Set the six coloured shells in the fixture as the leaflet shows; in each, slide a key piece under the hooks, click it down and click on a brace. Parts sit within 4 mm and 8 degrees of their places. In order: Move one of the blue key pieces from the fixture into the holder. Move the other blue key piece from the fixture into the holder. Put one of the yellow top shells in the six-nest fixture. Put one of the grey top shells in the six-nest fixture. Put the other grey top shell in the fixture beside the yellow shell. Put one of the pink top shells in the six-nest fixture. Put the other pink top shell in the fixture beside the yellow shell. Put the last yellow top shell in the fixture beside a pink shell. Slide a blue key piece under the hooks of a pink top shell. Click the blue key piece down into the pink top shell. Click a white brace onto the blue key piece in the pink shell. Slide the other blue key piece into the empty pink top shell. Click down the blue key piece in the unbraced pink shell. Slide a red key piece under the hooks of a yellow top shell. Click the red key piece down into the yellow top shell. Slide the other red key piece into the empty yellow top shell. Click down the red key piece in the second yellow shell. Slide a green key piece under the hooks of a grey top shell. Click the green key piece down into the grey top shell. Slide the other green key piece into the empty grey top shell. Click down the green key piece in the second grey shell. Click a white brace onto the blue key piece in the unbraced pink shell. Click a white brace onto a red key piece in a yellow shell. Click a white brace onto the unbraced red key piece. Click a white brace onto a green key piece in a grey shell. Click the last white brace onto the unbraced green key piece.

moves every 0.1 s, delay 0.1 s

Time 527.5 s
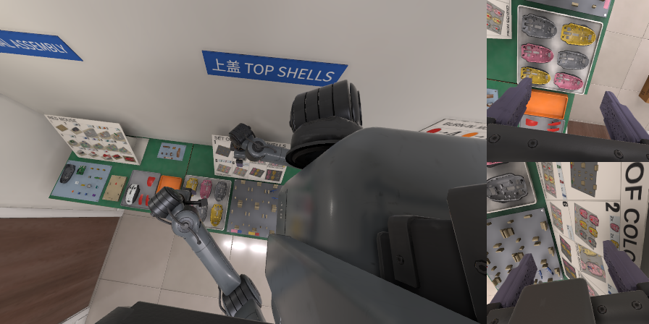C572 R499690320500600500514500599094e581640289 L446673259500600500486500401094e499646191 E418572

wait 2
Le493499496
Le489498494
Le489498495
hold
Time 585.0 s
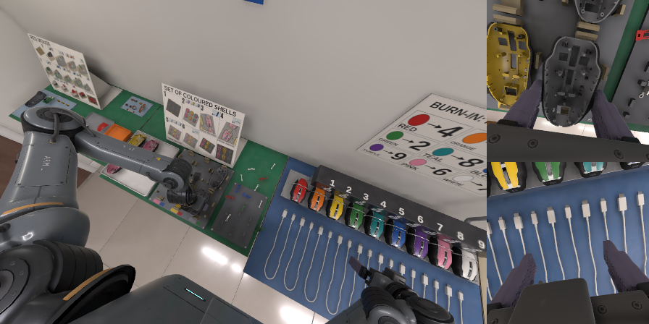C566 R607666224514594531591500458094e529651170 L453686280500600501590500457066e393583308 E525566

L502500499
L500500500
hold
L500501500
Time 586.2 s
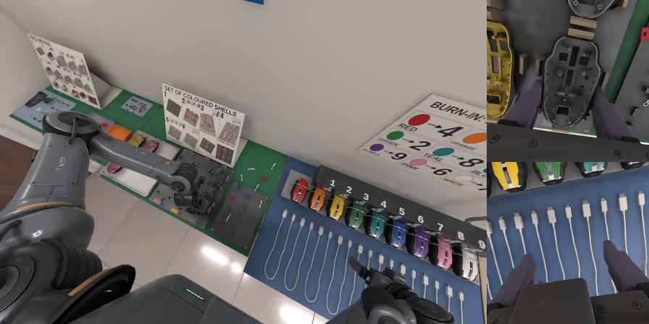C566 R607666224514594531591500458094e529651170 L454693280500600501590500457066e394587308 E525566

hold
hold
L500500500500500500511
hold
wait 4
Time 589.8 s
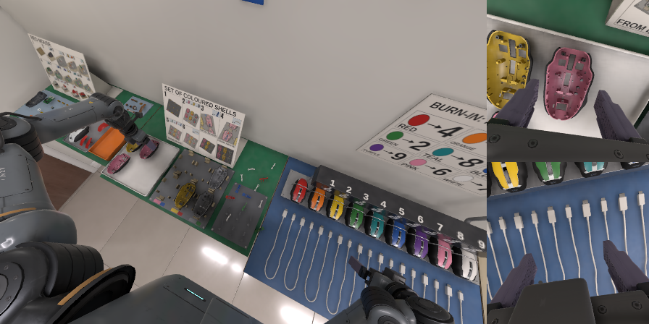C566 R607666224514594531591500458094e528651170 L375687357500600500592500461077e373576295 E525566

L495518489
L499515497
L500508501
hold
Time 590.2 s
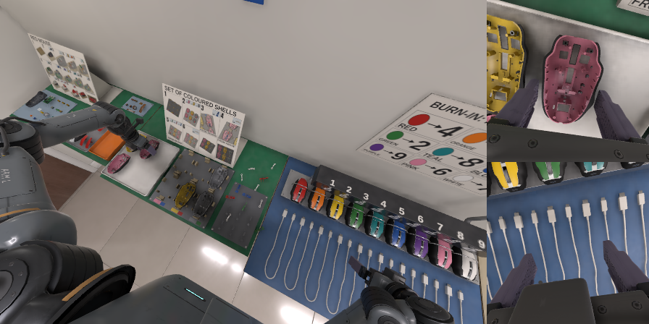C566 R607666224514594531591500458094e528651170 L374695353500600500592500460077e373578295 E525566

hold
L500500500
L501500500500500500486
hold
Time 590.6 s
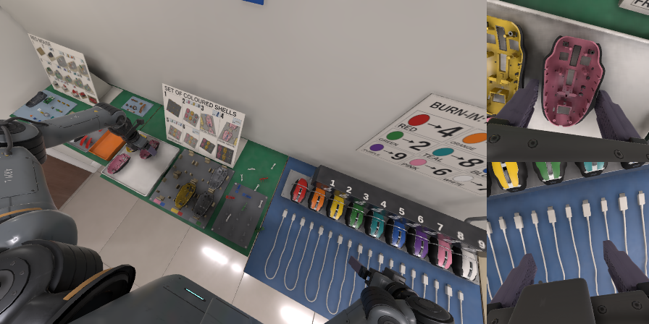C566 R607666224514594531591500458094e528651171 L373695353500600500592500461077e373578295 E525566

hold
hold
hold
hold
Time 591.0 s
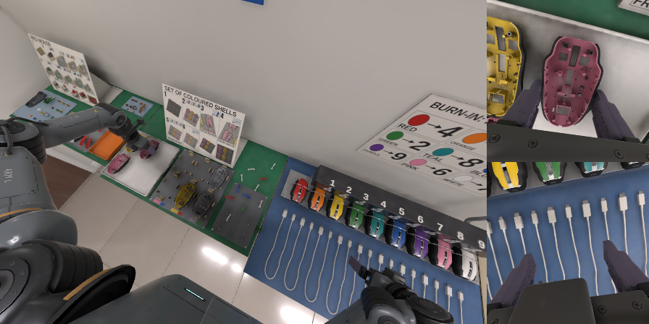C566 R607666224514594531591500458094e528651170 L374695353500600500592500461066e373578295 E525566

L500499500
L500493500500500500496
L500485501
L500479500
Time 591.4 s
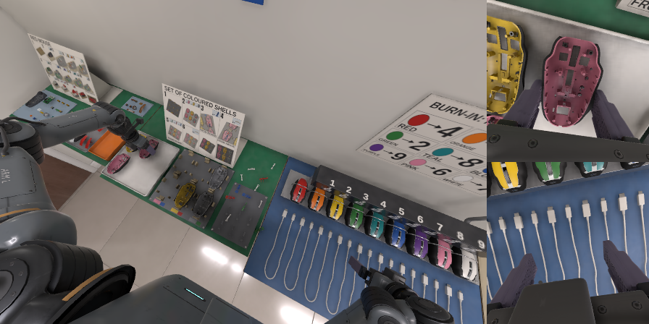C566 R607666224514594531591500458094e528651171 L374693353500600500592500461066e373578294 E525566

L502477499
L516482494500501500500
L534489487
L549493481500501500500
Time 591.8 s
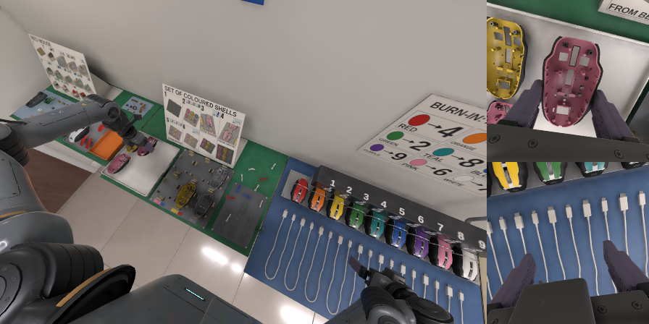C566 R607666224514594531591501458094e529651170 L379684351500600500592500460065e369574290 E525566

L557495478
L560498478500501499500
L560502478e508498510
L556506479500501499500
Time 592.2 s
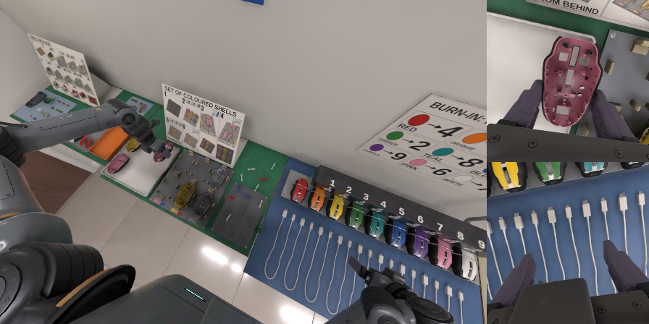C566 R607666224514594531591500458094e529651170 L407683340500600501591500459065e369573291 E525566

L549507482
L536507486500501500500
L524506490
L512503495
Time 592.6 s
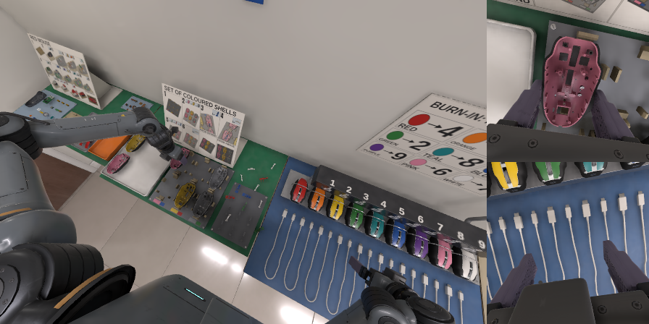C566 R607666224514594531591500458094e529651170 L423685334500600501590500457065e374574296 E525566

hold
L499500500500500499500
hold
L500500500
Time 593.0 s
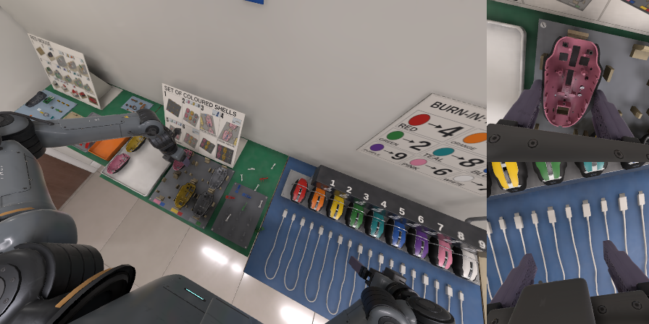C566 R607666224514594531591500458094e529651170 L424686334501600501591499457065e375574296 E525566

L500501500
L500506500
L499511499500500501500
L500512499
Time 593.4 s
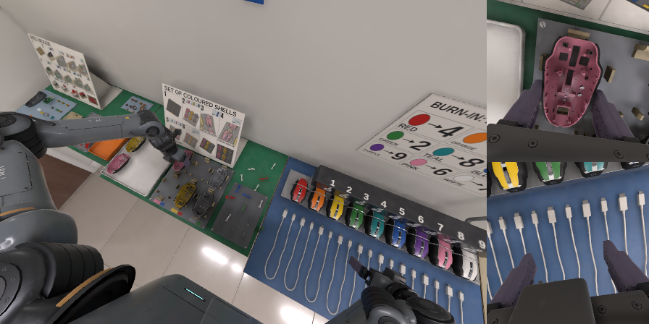C566 R607666224514594531591500458094e529651170 L424688333501600501591500457065e376575297 E525566

L500511500
L499510500
L500508500
hold
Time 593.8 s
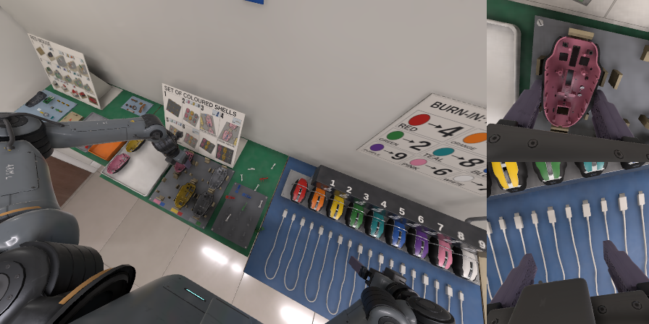C566 R607666224514594531591500458094e529651170 L424692333500600501591500458065e377577298 E525566

L500501500
hold
hold
L500500500500500500512
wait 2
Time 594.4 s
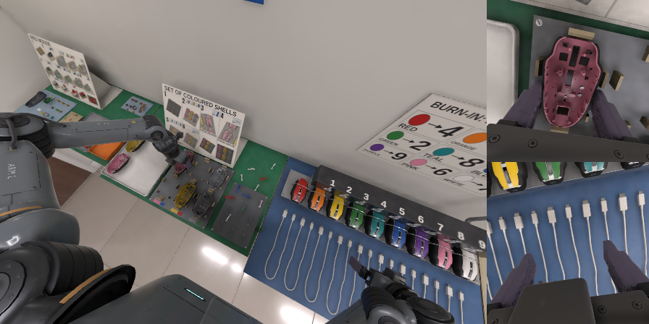C566 R607666224514594531591500458094e529651170 L424693333500600501591500457065e377577298 E525566

hold
L500499500
L500491500
L498483500
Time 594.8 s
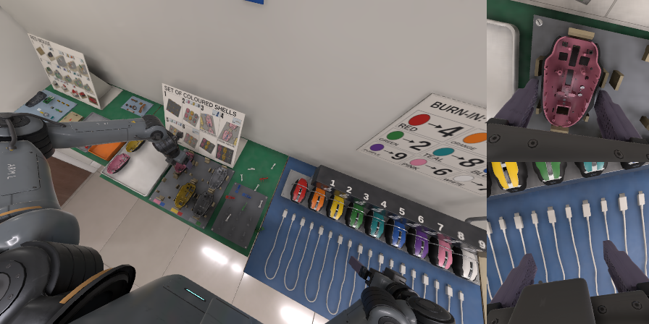C566 R607666224514594531591500458094e529651170 L424692333500600501590500457077e377577298 E525566

L484485500
L468491501500501500500
L455494501499502500500
L448494501499502500500
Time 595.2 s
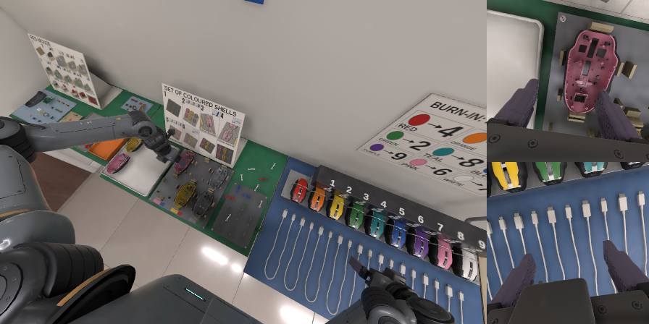C566 R607666224514594531591500458094e529651170 L415687334500600501590500456077e371575293 E525566

L445494501500502500500
L443495501500502500500
L443497501500502500500
L444499501500503500500
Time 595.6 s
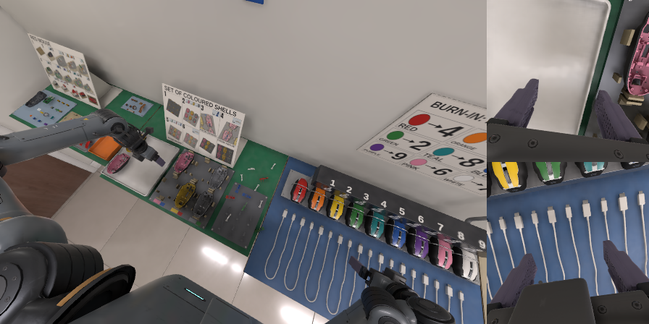C566 R607666224514594531591500458094e529651170 L390684334501600500589499454077e362573282 E525566

L445500501
L444501501500502501500
L444502501500502501500
L445504501500502500500
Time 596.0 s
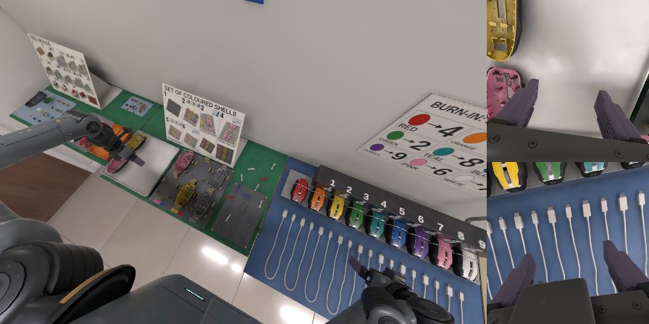C566 R607666224514594531591500458094e529651170 L362685335500600500587500450077e357572274 E525566

L449505501500502500500
L455505501500502501500
L467504501
L479502501
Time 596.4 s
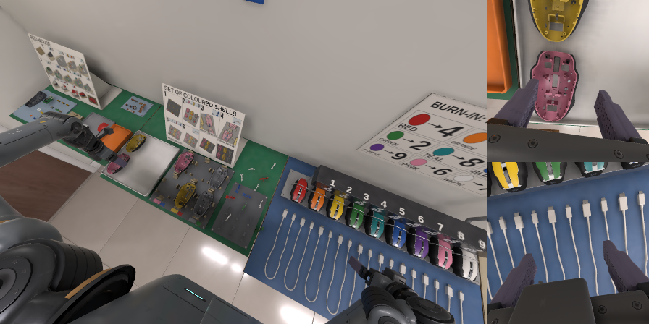C566 R607666224514594531591500458094e529651170 L342687335500600500585500448077e359573277 E525566

L490501500
L497501500
hold
L500500500
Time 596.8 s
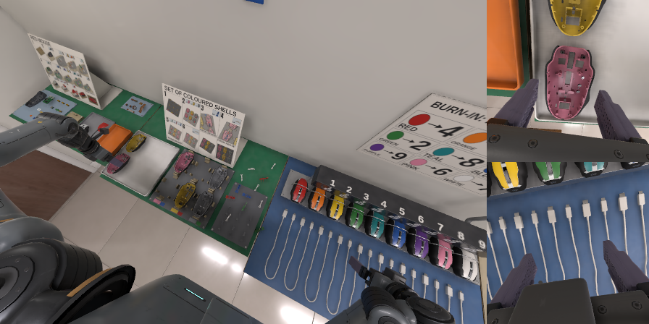C566 R607666224514594531591500458094e529651170 L340687335500600500585500448077e359574277 E525566

L500501499
L497508495500498500500
L495516490500495500500
L497518492
L500514498
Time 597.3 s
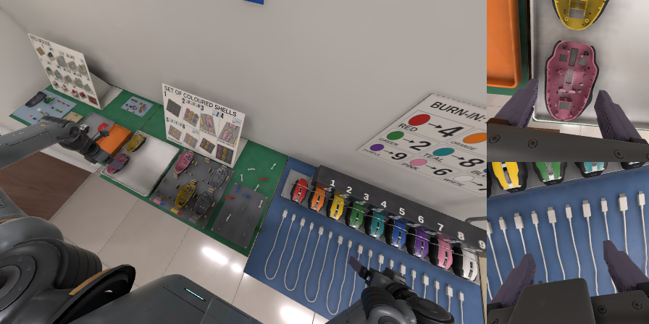C566 R607666224514594531591500458094e529651170 L338691333500600500587500451077e359574277 E525566

L500508501
hold
hold
hold
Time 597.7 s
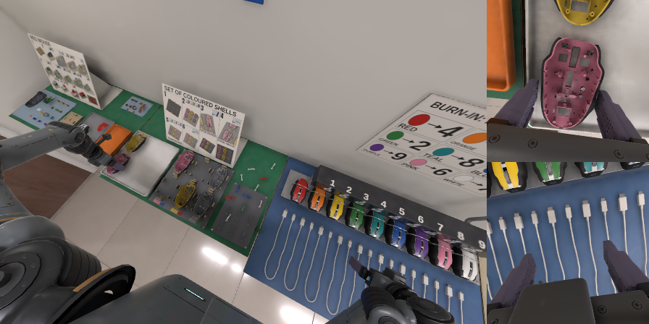C566 R607666224514594531591500458094e529651170 L338695333500600500588500452077e360576279 E525566

L500500500500500500485
hold
hold
hold
hold
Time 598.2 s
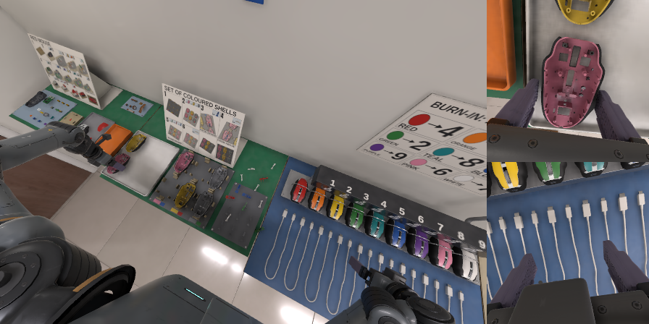C566 R607666224514594531591500458094e529651170 L338695333500600500588500452070e360576279 E525566

hold
L501498500
L501492500
L500485500500500500496
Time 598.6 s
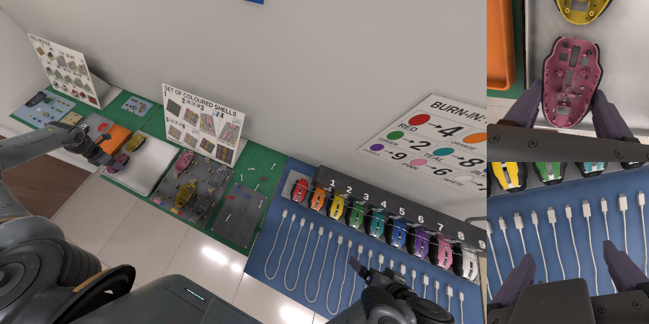C566 R607666224514594531591500458094e529651170 L339693333500600500587500451066e360575278 E525566

L499480500
L502478499
L515483494
L530490487500499500500
